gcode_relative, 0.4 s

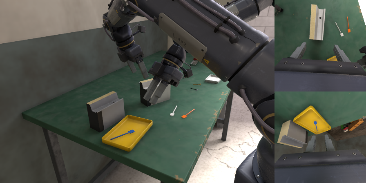R 453 277 124, -11 62 -78, -98 -18 0, 26. L 628 248 161, 6 -37 -93, -98 -18 1, 84. Camera -84 507 405, 87 -30 -40, -35 -94 -5

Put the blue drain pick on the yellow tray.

M2
